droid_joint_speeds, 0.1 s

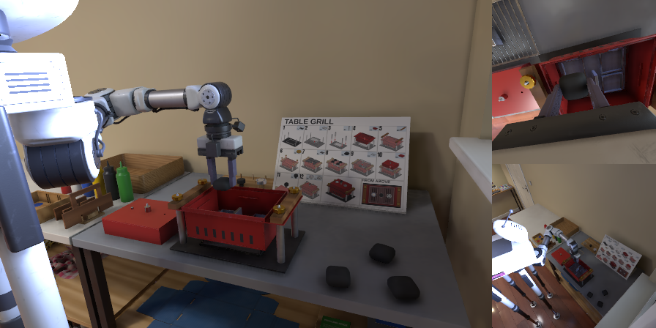R joints -57 100 80 132 76 91 89, 583 -64 156, 0 0 -100, 26 -96 0, 47. Torso joints 618. Base. Camera 34 -621 423, 73 63 -28, 64 -77 -6

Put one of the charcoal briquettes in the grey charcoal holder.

[0.00, -0.09, 0.21, 0.05, 0.20, -0.10, -0.02, 0.67, -0.001, 0.000, 0.000, 0.00]
